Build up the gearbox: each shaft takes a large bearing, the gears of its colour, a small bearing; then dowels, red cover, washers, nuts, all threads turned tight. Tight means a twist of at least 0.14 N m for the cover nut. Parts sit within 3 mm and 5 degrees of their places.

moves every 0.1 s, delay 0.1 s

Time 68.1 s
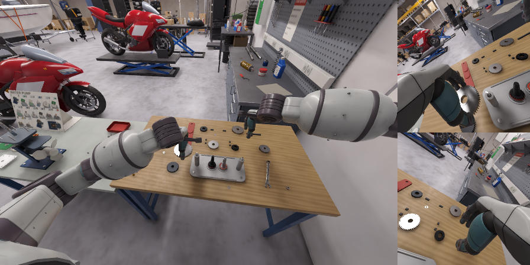C545 R570624378501600499523501597044t521526653i534590655m509590654e650542281 L485631353500600500500500400079t522492653i534393654m509393654e378614292

R552495528501503500500e508498488 L558495493500504500500
R550497527501504500500e506499491 L558497493500504500500
R545498525e504500494 L557497494500504500500
R533504518501502500500 L557498494500504500500
R521508511 L556500494500504499500
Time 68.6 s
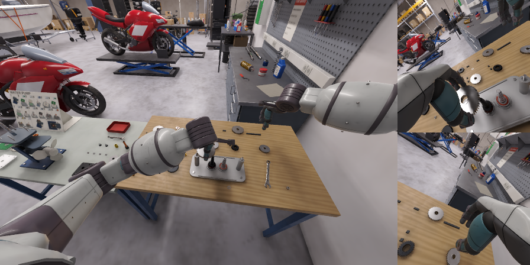C545 R594622392500600500528500596044t521526653i534590655m509590654e654540275 L513629350499600500493500400079t522492653i534393654m509393654e404620306

R509507505 L552503494500504499500e545505511
L543507494500504499500e535503507
L528511496e521503502
L514513498
L504508500
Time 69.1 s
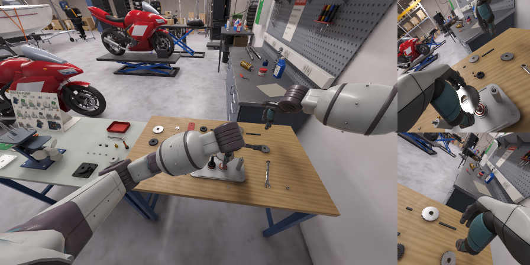C545 R598624394500600500529500596044t521526653i534590655m509590654e654542275 L534634347500600499488499401079t522492653i534393654m509393654e425623311

L500502500
hold
hold
hold
L501501498
L501504497
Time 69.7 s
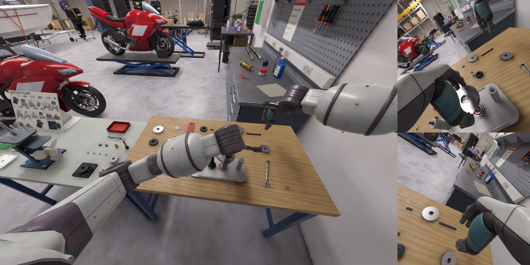C545 R598624394500600500529500596044t521526653i534590655m509590654e654542275 L535635347500600500488500401079t522492653i534393654m509393654e425624310

L501513497
L500521499
L499527499
L500527500e493506491
L500527500e493505492
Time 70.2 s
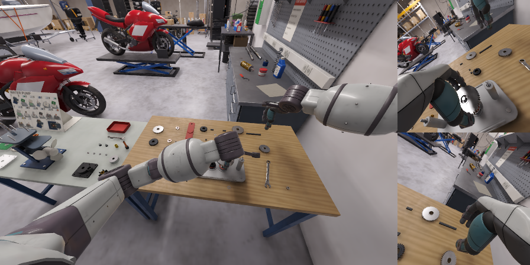C545 R598624394500600500529500596044t521526653i534590655m509590654e654542275 L535643346500600499488500401079t522492653i534393654m509393654e424628307

L500525500e494506492
L499519499e496506493
L499511499
L500506500
L500506500
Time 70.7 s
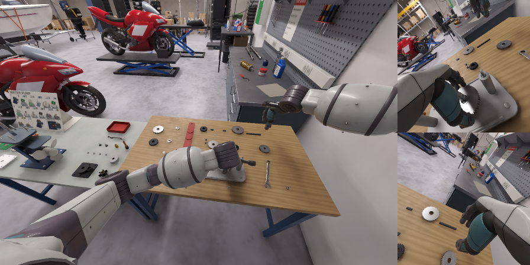C545 R598624394500600500529500596044t521526653i534590655m509590654e654542275 L535654346500600500488500401079t522492653i534393654m509393654e421630303

L500507499
L500506500
hold
hold
hold
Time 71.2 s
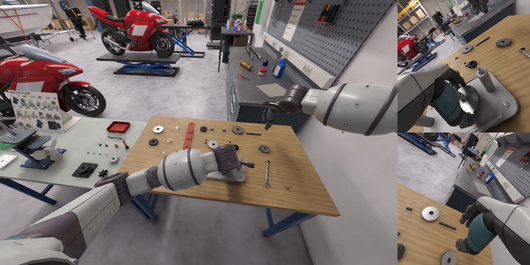C545 R598624394500600500529500596044t521526653i534590655m509590654e654542275 L536658346500600500488500401078t522492653i534393654m509393654e421631302

hold
L500501500t501484499i499509500m500507499
Lt500499500i500500501m500501500
Lt500501500i500499500m500499500
L500500499500500501500
Li500499499m500499500
L500500500t500501500i500499500m500499500
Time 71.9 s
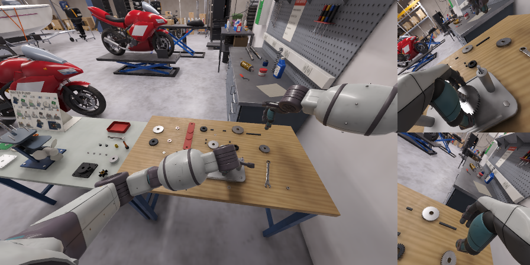C545 R598624394500600500529500596044t521526653i534590655m509590654e654542275 L536658346500600500488500401083t522494653i535391654m509390654e421631302

Lt500505500i500496500m500496500
Lt500508500i499492500m500491500
Lt500506500i499494500m500494500
Lt500502500i499498500m500498500
hold
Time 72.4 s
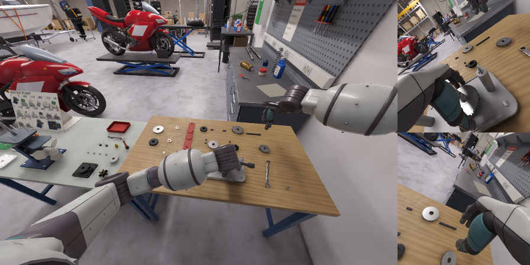C545 R598624394500600500529500596044t521526653i534590655m509590654e654542275 L535658346500600500488500401097t522501653i534383654m509383654e421631302

hold
L500489500t500496500i500504500m500503500
L500475500t500493500i500507500m500507500
L500458500t500491500i500510500m500509500e506487515
L501450501t500490500i500511500m500510500e509483520
L506449509500503500500t500489500i500511500m500511500e514480524
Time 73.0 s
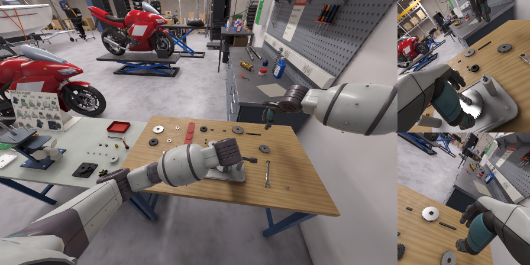C545 R598624394500600500529500596044t521526653i534590655m509590654e654542275 L535647347500600500488500401080t522493653i533393654m509392654e423629305

L513457518500505500500t499489500i500510500m500511500e517480524
L521479532500508500500t499491500i500505500m500505500
L527500542500510500500t500498500i500504500m500505500
L530517546499512500500t500498500
L531520546500512500500m500502500e516490511
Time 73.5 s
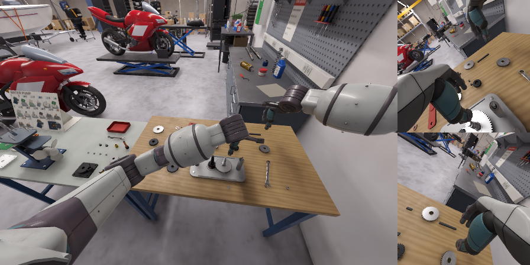C545 R598624394500600500529500596044t521526653i534590655m509590654e654542275 L544635360499600500476499403056t521481653i533405654m509404655e430620315

L530521546501511499500t501490499i500505500m500505499e516489511
L528524544501511499500t500498500i501500500m500501500
L523532536501510498500t500501500i500499500m500499500
L517537527501508498500
L509535515501505499500
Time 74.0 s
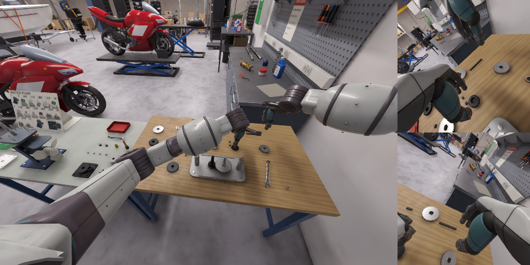C545 R598624394500600500529500596044t521526653i534590655m509590654e654542275 L558647380499600499458499409051t521477653i534406654m509406654e439616320

L503526506
L500515501
hold
hold
hold
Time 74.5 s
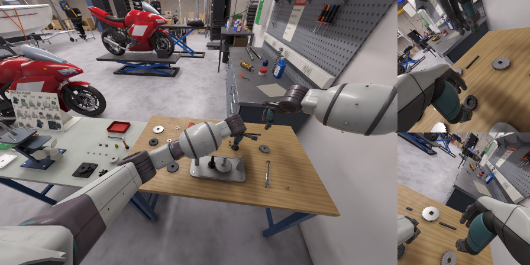C545 R598624394500600500529499596044t521526653i534590655m509590654e654542275 L559656383499600500456499410053t521478653i533406654m509405654e441618318

hold
L501504500
L502507499
L502509499
L502509499
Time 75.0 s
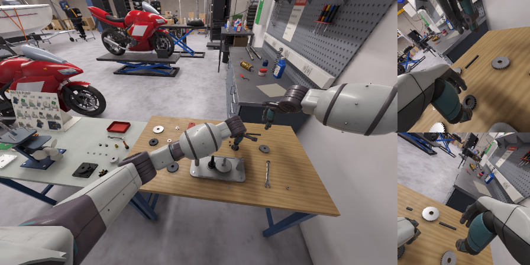C545 R598624394500600500529500596044t521526653i534590655m509590654e654542275 L560658383500600500456500410053t521478653i533406654m509405654e441619318

L501511500e499502498
L500513500e498502498
L499513501
L500511500500500499500
L500507499
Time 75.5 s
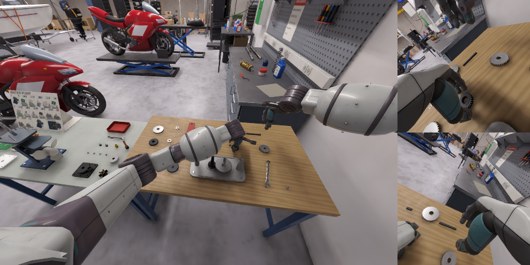C545 R598624394500600500529500596044t521526653i534590655m509590654e654542275 L560664383499600500456500410053t521478653i533406654m509405654e442620317

hold
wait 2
Lt500498500i500501500m500501500
Lt500495500i500505500m500505500
hold
Li500504500m500505500
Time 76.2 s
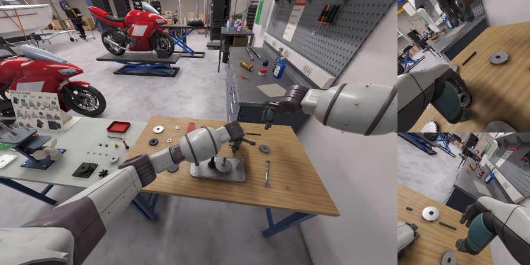C545 R598624394500600500529500596044t521526653i534590655m509590654e654542275 L560665383500600500456500410050t521478653i533407654m509407654e441621316

Lt500496500i500504500m500505500
Lt500496500i500504500m500505500
Lt500495500i500504500m500505500
Lt500495500i500504500m500499500
Lt500495500i500504500
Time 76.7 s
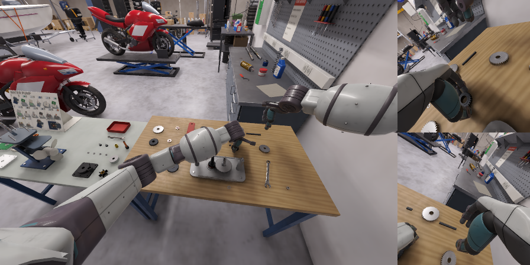C545 R598624394500600500529499596044t521526653i534590655m509590654e654542275 L560665383500600500456500410039t521474653i533414654m509415654e441621316

Lt500498500i500499500m500501500
Lt500494498i500502499m500504499
Lt501489498i499504499m500507499
Lt501486497i499506499m500507498
hold
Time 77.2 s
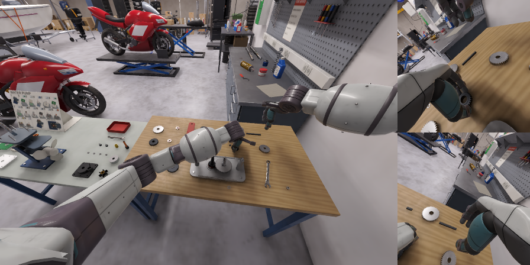C545 R598624394500600500529500596044t521526653i534590655m509590654e654542275 L560665383500600500456500410035t522471653i533416654m509416654e441621316

Li500506498
hold
Li499506499
hold
R497504504t500497500i500503499m500503500 L499496500
R492509510t500494500i500506499m500507500 L497487498
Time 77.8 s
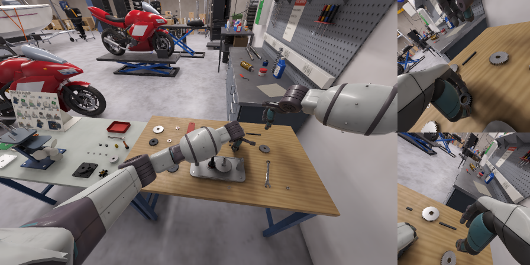C545 R598624394500600500529499596044t521526653i534590655m509590654e654542275 L560665383500600500456500410034t522471653i533417654m509416654e441621316

R484517519500499500500t500491500i500509500m500510500 L490475492500498500500
R476524528500498500500t500489500i500511500m500510500 L480467483500495500500
R472530533500498500500t500489500i500511500m500510500 L469465474500492500500e473499497
R470532535500498500500t500489500i500511500m500511500 L462468468500490500500e469501495
R470531536501497500500t500489500i500510500m500511500e466515537 L460470466500489501500e469501493
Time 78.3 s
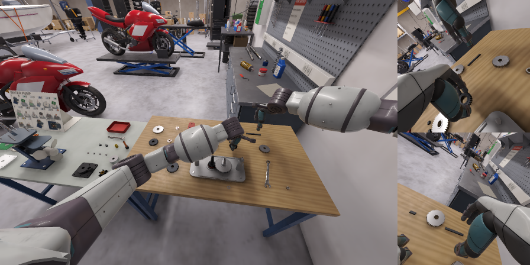C545 R588635406500600500527500596073t521511653i534605654m510605654e643548290 L551652375501600501463501407034t522471653i533417655m509416654e431621315

R470532535e464516536 L460472464499489501500e471503491
R472531534501498500500 L460471464499490501500e473501492
R474532531501498500500 L459471465499490501500
R479528524501498499500 L460475466499490501500
R487523515 L462479467499490501500
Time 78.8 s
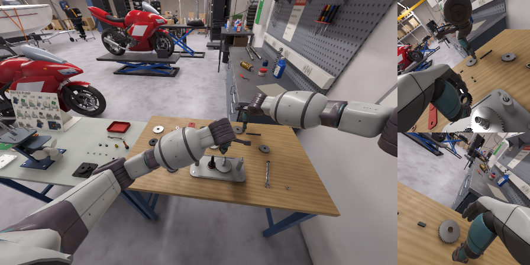C545 R576649421500600499523501597091t521502653i534613655m510614654e629555304 L533639360501600501478501402034t522471653i533417655m509416654e419622311

R494515507 L470490472498493501500
R499508502 L481504483
L492510492499499502500
hold
hold
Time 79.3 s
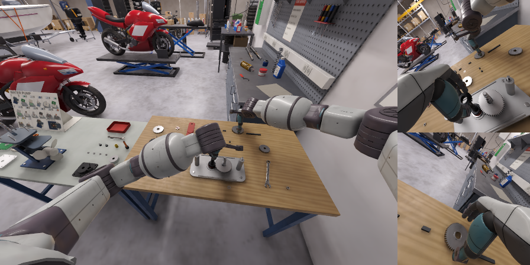C545 R572656426500600500522500597091t521502653i534613655m510614654e623560308 L520635349501600500488501401034t522471653i533417655m509416654e411624306

hold
L500500500
L500501500
R499504500 L499502500e497498500
R499507500 L499506501e496499499
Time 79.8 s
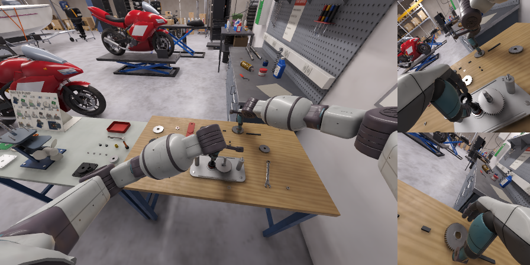C545 R572656426500600500522500597091t521502653i534613655m510614654e623560307 L520636349500600500488500401034t522471653i533417655m509416654e411624306

R499510499 L499515501e494503495
R499510499500499500500 L500526500e494508490
R499511499 L500532499e493509487
R500511500 L500531500e493508488
R500512500 L500523500
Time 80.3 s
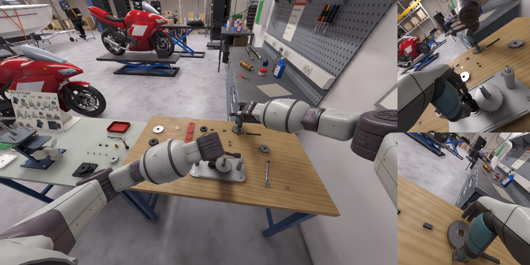C545 R572661425500600500522500598091t521502653i534613655m510614654e622562307 L520646349500600500488500401034t522471653i533417655m509416654e408626303

R500512500 L500514500
L500507500
R500503500 L499507500
L500508500
L500507500
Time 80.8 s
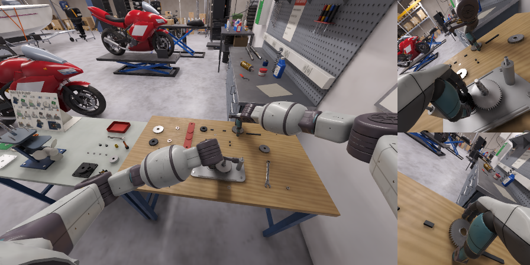C545 R572664426500600500522500598091t521502653i534613655m510614654e621564308 L520653349500600500488500401034t522471653i533417655m509416654e407628300

Rm499500500 L500505500
hold
Rt501500500
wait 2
Rt501503500i500496500m500496500 Lt500494499i500503499m500503499
Rt500505500i500494500m500495500 Lt501500500i500501500m500501500
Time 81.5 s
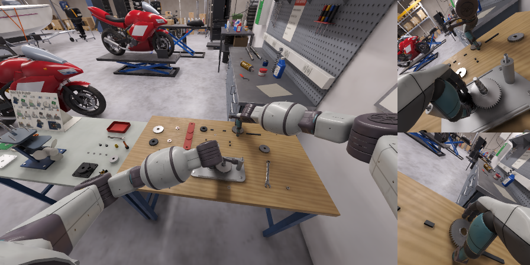C545 R572664426500600500521499598091t521502653i534613655m509614654e621564308 L520655349500600500488500401034t522471653i533417655m509416654e407629299

Lt500501500i500499500m500499500
Rt500505500i500494500m500495500
Rt500505500i500495500m500495500 Lt500501500i500499500m500499500
Rt500505500i500499500m500495500 Li500499500m500499500
Rt500505500m500495500 Lt500505500i500494500m500494500
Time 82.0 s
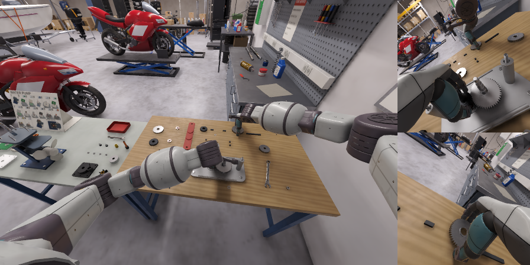C545 R572664426500600500522500598080t521506653i534606654m509607654e621564308 L520655349500600500488500401038t522473653i534415655m509414655e407629299

Rt500506500m500500501 Lt500506500i500491500m500491500
Rm500501500 Li500493500m500494500
Rt500501500i499499500m500499500 Lt500501500i500497500
Rt501510500i499494500m500494499
Rt501520499i499489500m500489499
Rt502528497i499486499m500486498
hold
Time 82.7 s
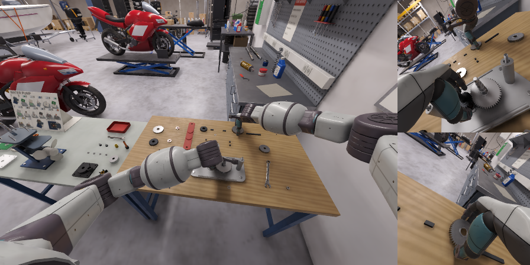C545 R572664425500600500522500598073t521511653i534604655m509605654e621564308 L520655349500600500488500401051t522478653i534406655m509406655e407629299

Rt502528497i499486499m500486498
hold
Rt501528497
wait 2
R499492497 L500489500t500503500i500497500m500497500
R497482493e508487497 L500476500t500507500i500494500m500493500
R491471483e515480492 L500459501t500510500i500491500m500491500
R485465470500499500500e520478488 L498451501t500511500i500490500m500490500
R480469458e523482484 L488451508500499500500t500510500i500490500m500490500
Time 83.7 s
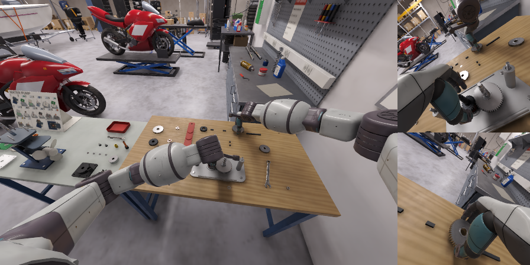C545 R570659422500600500522500598072t521511653i534603655m509604654e624560306 L520646348500600500488500401064t522484653i534400655m509400655e408626301

R478472454500498501500e522484484 L477459516500498500500i500493500
R476476452499498501500e520486484 L465475528499497500500
R476476452499498500500e518487485 L458490534499496500500
R476475452499498500500e515487487 L455501537500496500500
R476476452499498500500e513488488 L455505536500496500500
